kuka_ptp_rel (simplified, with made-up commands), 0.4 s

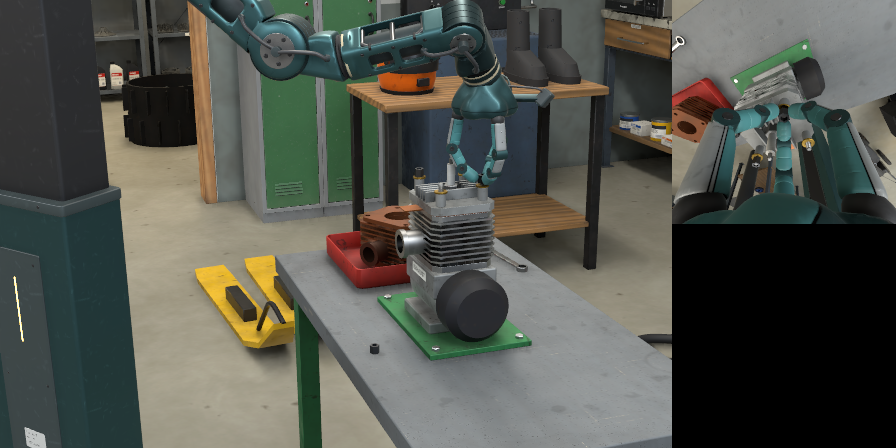R joints 66 41 63 35 -83 120, 360 -470 261, 0 0 -100, -100 6 0, 14, tips 0 -16 151, 13 7 151, -12 7 151. Torso joints 828. Base. Camera -1030 -1163 664, 78 55 -30, 57 -82 -3

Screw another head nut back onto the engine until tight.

PTP_REL {A1 0.80, A2 6.31, A3 -12.60, A4 4.22, A5 -9.15, A6 -21.78}
GRIP(0.0)
SET_thumb({thumb_x 0.0, thumb_y 12.3, thumb_z -5.5})
SET_index({index_x -15.5, index_y -9.1, index_z -8.8})
SET_middle({middle_x 13.0, middle_y -7.4, middle_z -8.3})
